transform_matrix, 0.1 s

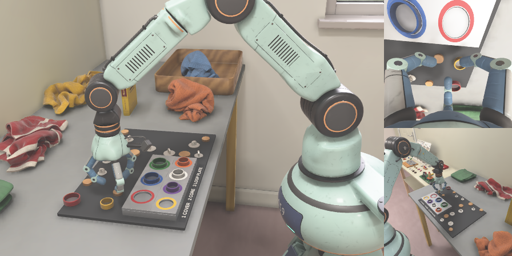R 514 -57 57, -1 0 -100, 74 67 -1, 48, tips 0 -32 132, 28 16 132, -27 16 132. Base. Camera 484 840 633, -17 -88 -44, -98 20 -3
matrix: -0.667 0.745 -0.008 0.514 0.745 0.667 0.000 -0.057 0.005 -0.006 -1.000 0.057; gripper: 0.048; thumb: 0.000 -0.032 0.132; index: 0.028 0.016 0.132; middle: -0.027 0.016 0.132
base: 0.000 0.000 0.000

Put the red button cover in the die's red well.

matrix: -0.667 0.745 0.000 0.563 0.745 0.667 -0.001 -0.063 -0.001 -0.001 -1.000 0.056
